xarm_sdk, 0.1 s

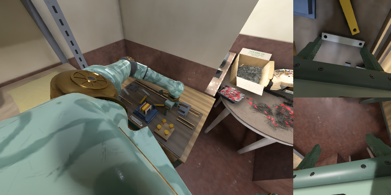R 371 -187 976, 0 -1 -100, 0 100 -1, 110. L 438 351 845, -1 4 -100, 95 32 0, 95. Base. Head 60 48. Camera 86 68 1438, 34 58 -74, 86 -51 0
right.set_servo_cartesian([370.7, -187.0, 976.2, -179.7, 0.1, -179.9])
right.set_gripper_position(850)
left.set_servo_cartesian([438.3, 351.3, 845.2, -179.9, -2.3, 108.4])
left.set_gripper_position(734)
base.move(0.0, 0.0, 0.0)
head.move(59.6, 47.8)

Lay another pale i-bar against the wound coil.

right.set_servo_cartesian([370.5, -187.3, 976.3, -179.7, 0.2, -179.9])
left.set_servo_cartesian([432.8, 351.3, 865.7, -180.0, -2.3, 108.4])
left.set_gripper_position(657)
head.move(59.5, 47.8)
